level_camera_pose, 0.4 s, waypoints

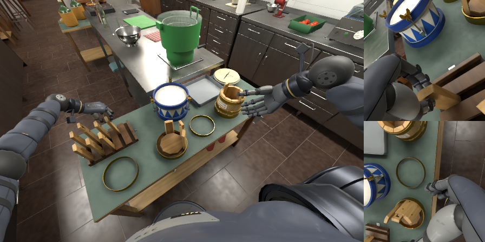R 222 352 357, -87 45 19, 48 83 27, 96, tips 15 -12 123, 21 106 124, 4 106 125, -13 107 122, -28 104 102. L -408 588 449, 5 100 4, -82 6 -57, 12, tips 15 -32 124, 23 -59 125, 6 -59 125, -9 -40 62, -21 -40 56. Base. Head -14 53. Camera 1528, 0 80 60, 100 0 0
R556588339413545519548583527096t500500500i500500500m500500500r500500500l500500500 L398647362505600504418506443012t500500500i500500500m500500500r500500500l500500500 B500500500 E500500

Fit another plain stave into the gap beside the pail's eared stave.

L400635362505600504419506442000t502479492i498512496m500510496r499500496l500499497
